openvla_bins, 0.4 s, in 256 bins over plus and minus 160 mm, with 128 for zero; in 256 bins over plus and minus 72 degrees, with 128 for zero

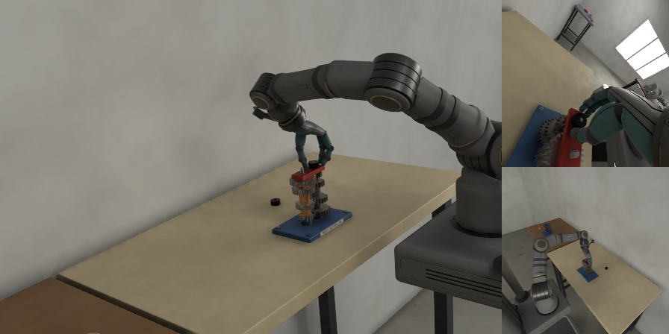R 145 -12 1516, 11 94 32, 89 -23 40, 30, tips 12 18 104, 19 61 105, 5 60 105. Base. Camera 624, -11 -94 -31

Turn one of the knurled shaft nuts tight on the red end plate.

128 127 128 128 128 128 64 129 133 128 128 124 128 128 124 128 128 128 128
